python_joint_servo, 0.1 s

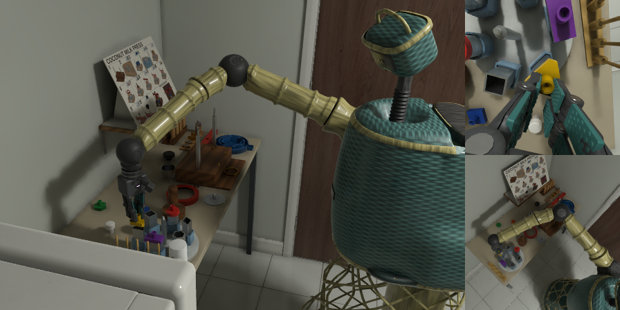R joints 112 13 56 80 118 68 -84, 842 46 147, 1 0 -100, 65 76 1, 15. Torso joints 581. Camera 426 1236 1005, 7 -89 -46, -100 -9 2
arm.servo_j([1.956, 0.220, 0.981, 1.395, 2.052, 1.180, -1.468])
arm.gripper.move(0.015)
torso.move(0.581)

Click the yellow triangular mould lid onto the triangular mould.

arm.servo_j([1.946, 0.222, 0.984, 1.389, 2.054, 1.181, -1.482])
arm.gripper.move(0.008)
